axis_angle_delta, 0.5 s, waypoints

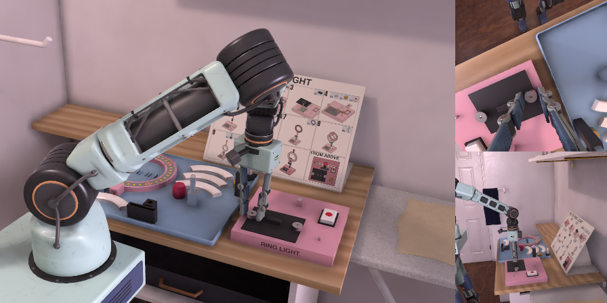R 458 -178 59, 0 0 -100, 9 100 0, 31. Base. Camera -559 -526 754, 82 34 -45, 41 -91 5

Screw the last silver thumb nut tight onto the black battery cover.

rotation: -0.01 -0.01 1.00 8.0; gripper: 0.0
base: 0.0 0.0 0.0
